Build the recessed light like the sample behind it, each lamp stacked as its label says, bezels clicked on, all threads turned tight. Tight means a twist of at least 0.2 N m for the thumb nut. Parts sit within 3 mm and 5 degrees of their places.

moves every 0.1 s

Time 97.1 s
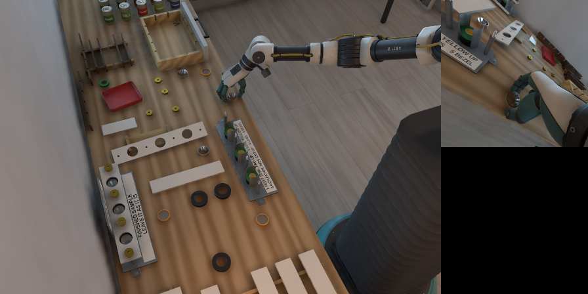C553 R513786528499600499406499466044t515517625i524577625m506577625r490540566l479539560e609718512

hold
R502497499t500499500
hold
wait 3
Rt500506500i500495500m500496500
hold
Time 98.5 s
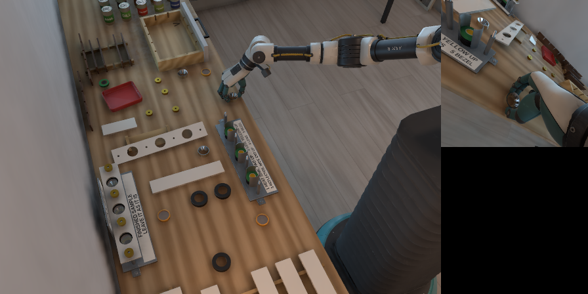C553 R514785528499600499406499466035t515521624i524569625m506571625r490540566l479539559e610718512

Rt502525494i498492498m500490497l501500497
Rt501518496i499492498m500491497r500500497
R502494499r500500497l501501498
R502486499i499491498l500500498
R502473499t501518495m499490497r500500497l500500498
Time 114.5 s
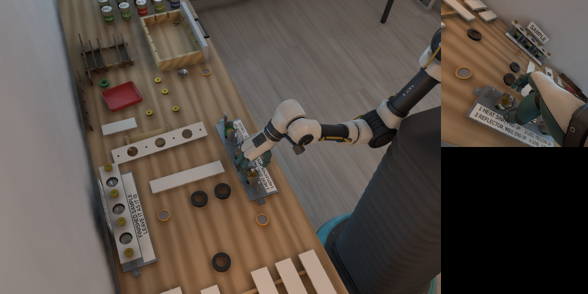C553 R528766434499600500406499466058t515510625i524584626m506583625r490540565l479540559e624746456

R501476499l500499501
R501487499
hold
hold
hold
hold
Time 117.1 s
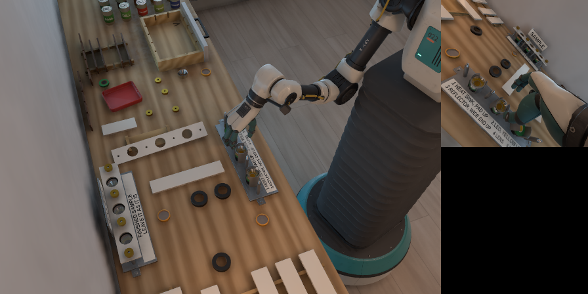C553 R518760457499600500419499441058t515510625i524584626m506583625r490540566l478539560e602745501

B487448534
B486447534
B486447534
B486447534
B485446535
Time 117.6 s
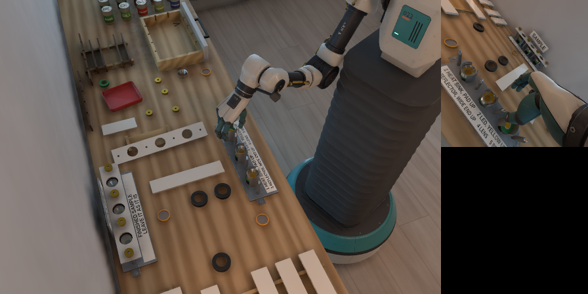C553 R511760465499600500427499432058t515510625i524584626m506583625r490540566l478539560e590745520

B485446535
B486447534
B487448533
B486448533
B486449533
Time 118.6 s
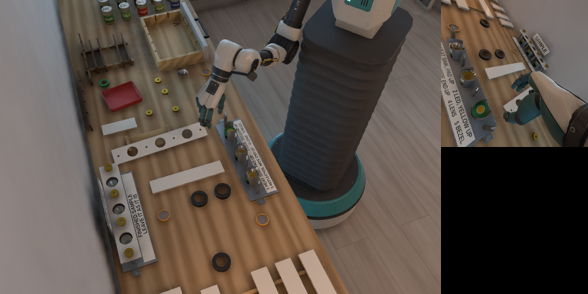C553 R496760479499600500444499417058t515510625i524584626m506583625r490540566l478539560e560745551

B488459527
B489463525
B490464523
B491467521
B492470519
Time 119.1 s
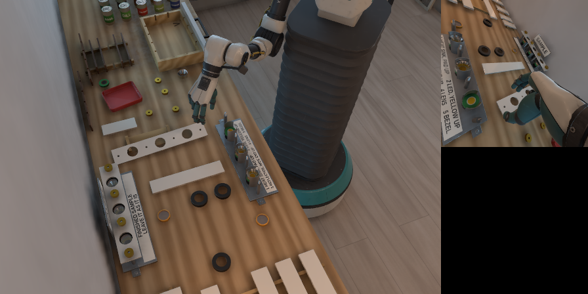C553 R490760484499600500451499413058t515510625i524584626m506583625r490540566l478539560e547745560

B493473518
B493475516
B494478514
B495481512
B496485510
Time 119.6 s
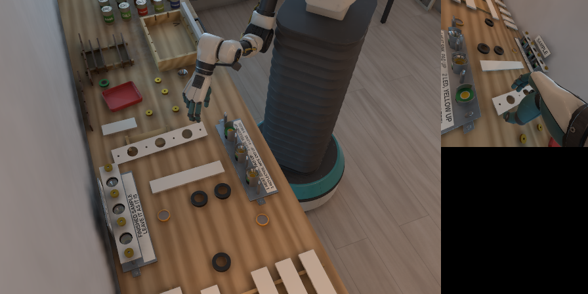C553 R485760486500600499457499410058t515510625i524584626m506583625r490540566l478539560e538745566

B496488508
B497492505
B498495503
hold
hold
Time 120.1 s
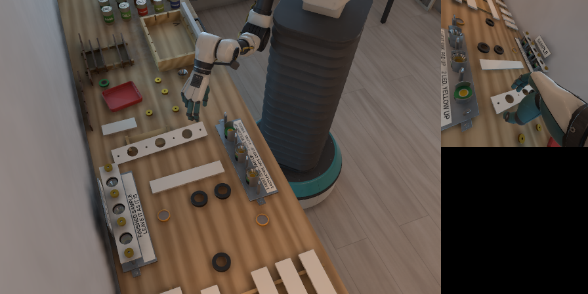C553 R484760487499600500458499409058t515510625i524584626m506583625r490540566l478539560e535745568

hold
R500499504500497500500
R498499509500494500500
R496498516500488500500
R495498521500484500500
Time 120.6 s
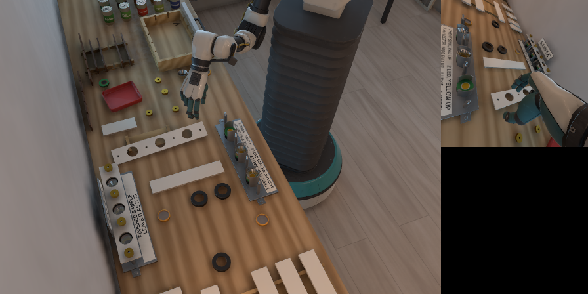C553 R483760491499600500468499405058t515510625i524584626m506583625r490540566l478539560e531746572

R494498525500481500500
R495498526500480500500
R494498527500479500500
R494498527500479499500
R494499527500480499500
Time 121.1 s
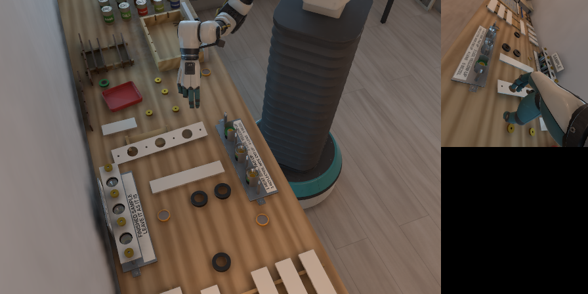C553 R480760503499600500499500400058t515510625i524584626m506583625r490540566l478539560e513742592

R494498526500480499500
R494498526500479500500
R494498526500479500500
R494499526500479499500
R494499526500480499500
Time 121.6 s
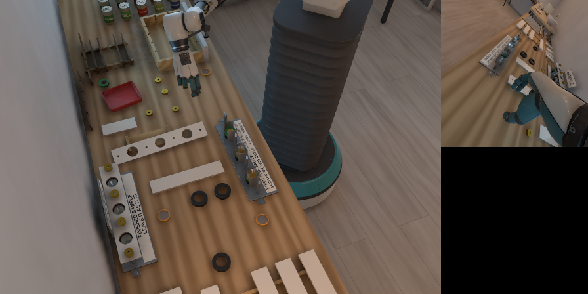C553 R476760517500600500538500407058t515510625i524584626m506583625r490540566l478539560e496728610

R493498526500479499500
R494498526500479500500
R494498526500479500500
R494499526500480500500
R494499526500480499500
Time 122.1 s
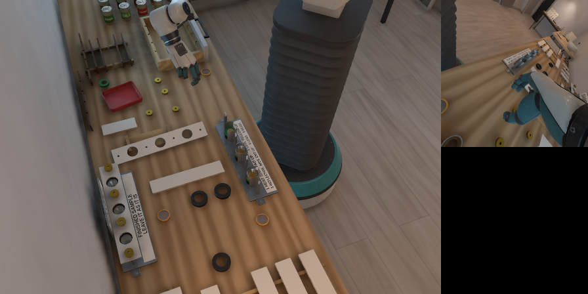C553 R472760530500600499567500426058t515510625i524584626m506583625r490540566l478539560e486712619

R494499526500479499500
R493499527500479500500
R493498526500479500500
R494498526501479500500
R494498526501479500500
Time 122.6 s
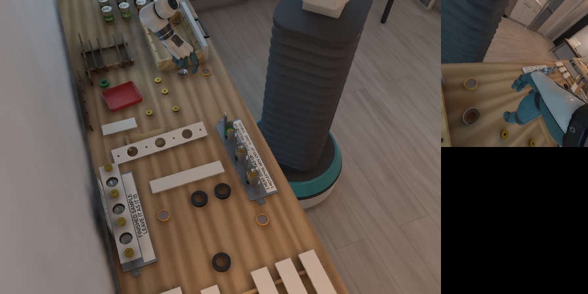C553 R469760543501600499589499455058t515510625i524584626m506583625r490540566l478539560e482705621

R494500526501479500500
R494501526500479500500
R494504526500480500500
R494509526501480500500
R494520524501482500500
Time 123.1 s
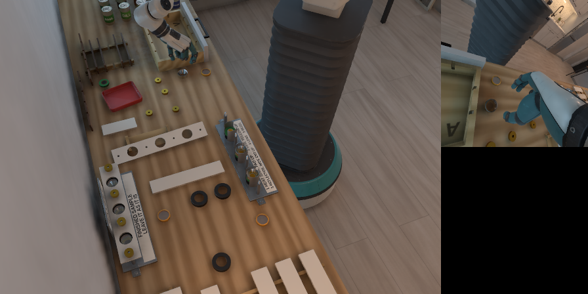C553 R465763557501600500599499489058t515510625i524584626m506583625r490540566l478539560e482703621

R496529519501484500500
R498528512500490500500
R500520505
R500510501
R501504499
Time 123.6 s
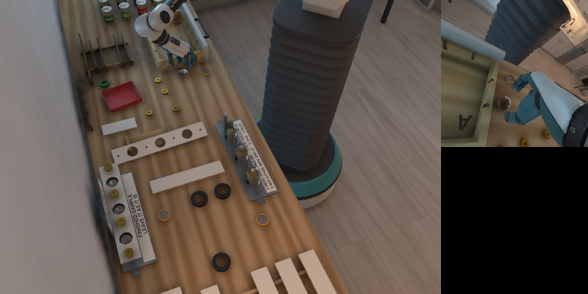C553 R464774561501600500600499500058t515510625i524584626m506583625r490540566l478539560e486713618

R501500499
hold
hold
R500510499t500505500i500495500m500495500
R500521499
R501525499i500495500m500495500
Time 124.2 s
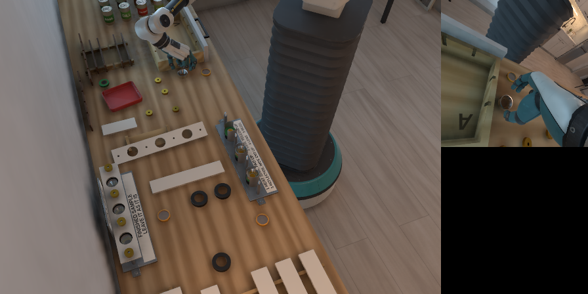C553 R463778561501600500600499500051t515514625i524580626m506580625r490540566l478539560e488717616

R501520499i500499500m500499500
R501513499t500510498i499495499m500495499r500500498l500501498
R501508500t500504500i500497500m500498500r499500500l501500500
Rt501513498i499492499m500493499r500500498l501501498
Rt500496501i500502501m500501501r500500501l500500501
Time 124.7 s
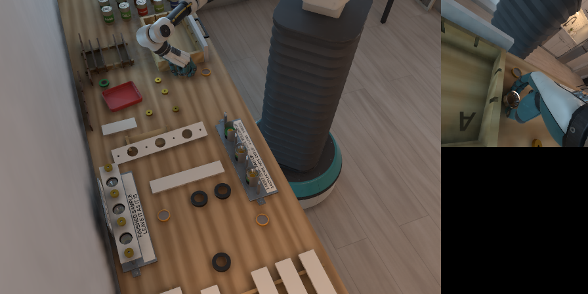C553 R463785560501600500600499500038t516522624i523574625m506575625r490540565l479539559e491722613

Ri500503500l500500501
Rt499492501m500504501
Rt500496500m500502500
Rt500506500i500495500m500495500
R501499500t500507500i500495500
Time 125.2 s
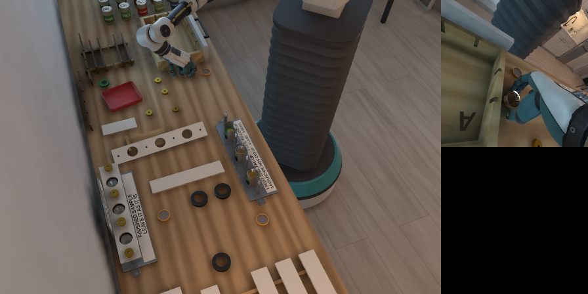C553 R463785560501600500600499500044t515517625i523576625m506576625r490540566l479539560e491722613

Ri500495500
Rt500505500i500495500m500495500
Rt500501500i501500500m500499500
Rt501511497i500496499m500495498r500500499l500500499
Rt501521495i499492498m500492497r500500497l501500497
Rt502526492i498488497m500488496
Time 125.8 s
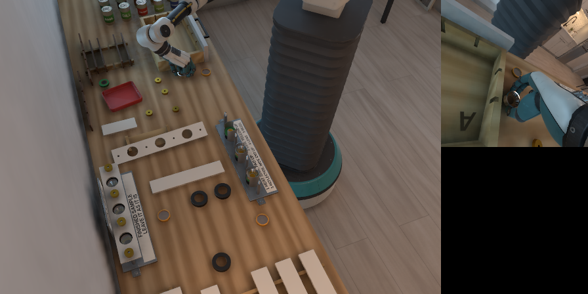C553 R463785561501600500600499500033t515524624i524572625m506571625r490540565l479539559e492722613

R501494500i498488497r500500497
R501485500t502525493i498486497m499487496r500500497l501500497
R501472500
R501458499i499486497r500500497
R503451495500504500500t502525492r500500497l500500498
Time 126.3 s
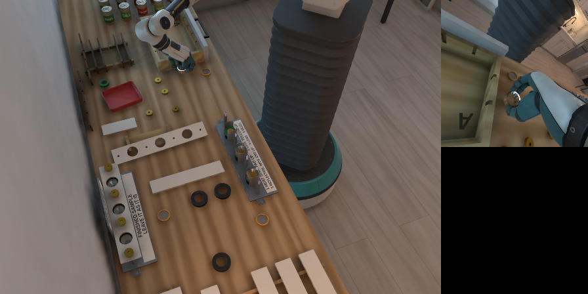C553 R463776560501600500600499500031t515524624i523571625m505570625r490540561l480539555e488716617

R505451487500510500500
R507462480500516500500
R508476475500519500500r500501498l500501499
R508488473500520499500
R508494472500521499500
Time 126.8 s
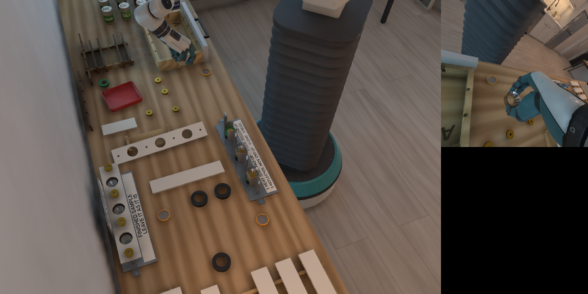C553 R466761552500600500598500478031t515524624i524571625m505570625r491541558l479540553e482704620

R508497473500521500500r499501499l500501499
R508499473499521500500
R508499473499521501500
R508499473500521500500r500501499l500501499
R509499473500521500500
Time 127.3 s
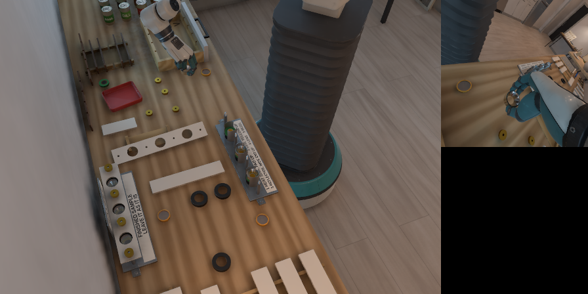C553 R469760538501600500582499442031t515524624i524571625m505570625r490542556l478541551e484708619

R508499473500521500500
R509499473499521501500
R508498473499521501500
R509499473500521500500
R508499473500520500500
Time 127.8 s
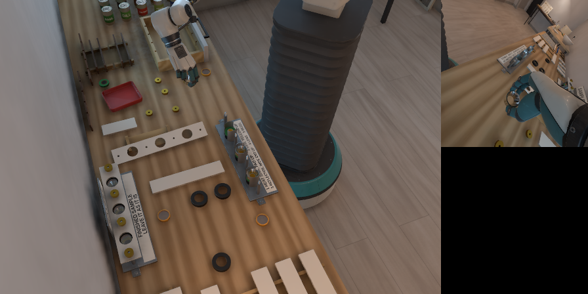C553 R473760524501600500556499417031t515524624i524571625m505570625r490542556l478542551e489718616

R508499473500520501500
R508498473500521501500
R509498473500521500500
R509498473500521500500
R508499474500521501500
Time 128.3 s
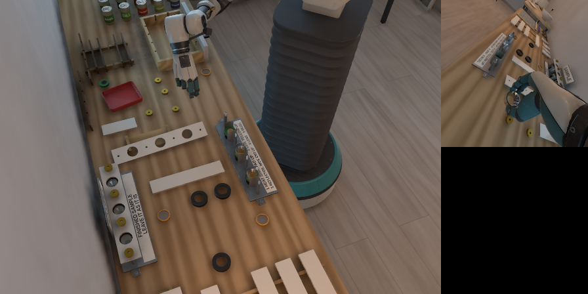C553 R477760511501600500523500403031t515524624i524571625m505570625r490542556l478542551e500733604

R509499473500521501500
R509499473500521501500
R508499473500520501500
R508498473500521501500
R508499474500521501500
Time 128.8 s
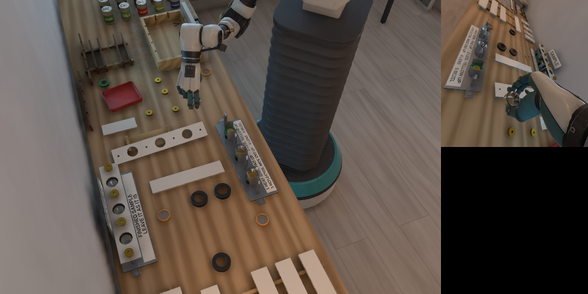C553 R480760498500600499488500401031t515524624i524571625m505570625r490542556l478542551e518744584

R508499474500520501500
R507499476500519501500
R506498481500515501500
R505498487500510501500
R503498493500506501500
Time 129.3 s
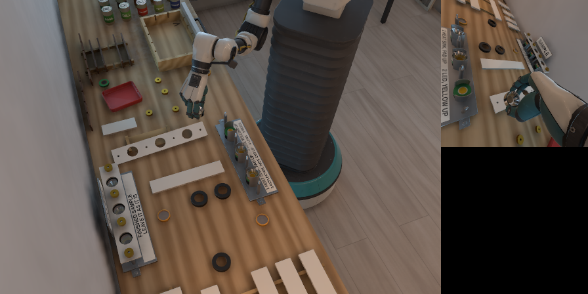C553 R483760487500600500460499408031t515524624i524571625m505570625r490542556l478542551e533745569

hold
hold
hold
B500501499
B502507494
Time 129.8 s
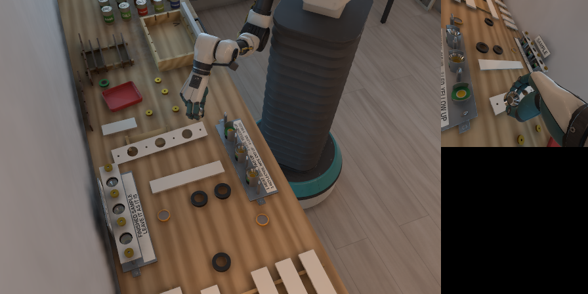C553 R483760486499600499457499409031t515524624i524571625m505570625r490542556l478542551e535745567

B504515486
B507524478
B509532472
B511540465
B514547458
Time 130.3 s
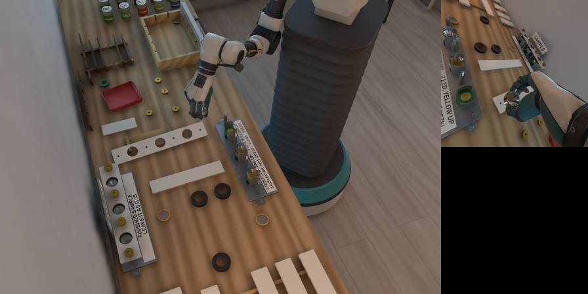C553 R487760487499600499449499414031t515524624i524571625m505570625r490542556l478542551e545745563

B516553452
B518558448
B519562444
B521566440
B522567438
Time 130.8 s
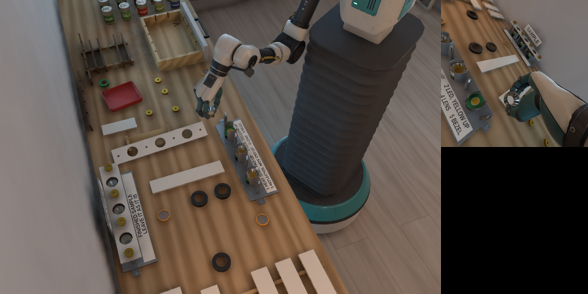C553 R494760487499600500433499426031t515524624i524571625m505570625r490542556l478542551e565745551

Rt501525492i498486496m501488496r500501500 B523570436
B522570437
B522571436
B522569437
B522567439
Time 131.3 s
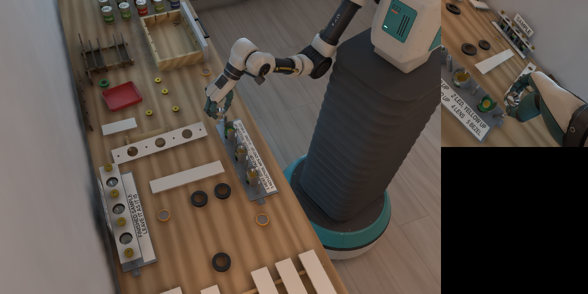C553 R502760485499600500418499443031t514524624i524571625m507570625r490543556l478542551e585745532

B520563443
B519560446
B516554451
B514547457
B512542462
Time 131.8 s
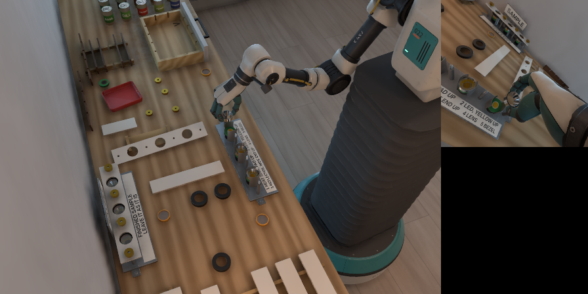C553 R508760482499600500409499459031t514524624i524571625m507570625r490543556l478542551e599745513

B510535469
B508527475
Rt503525493 B505519483
B503510490
hold
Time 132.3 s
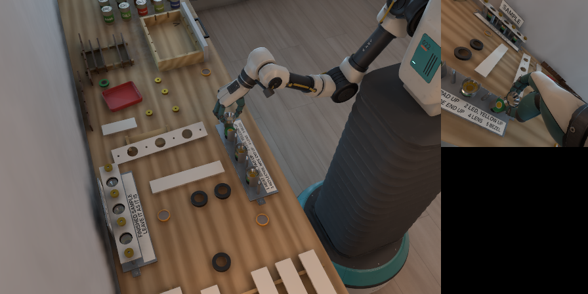C553 R510760481499600500406499465031t515524624i524571625m507570625r490543556l478542551e603745504

hold
hold
hold
hold
Rt504526492
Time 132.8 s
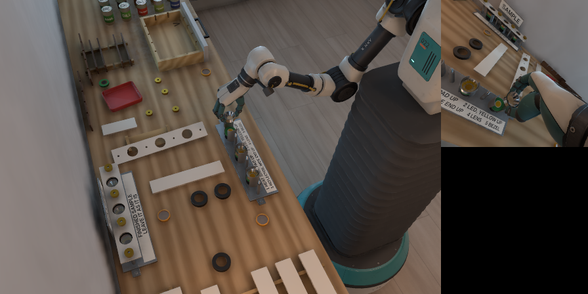C553 R510760482499600500406499465032t515524624i524571625m507570625r490543556l478542551e603745504

hold
hold
hold
R503504499
R505510498
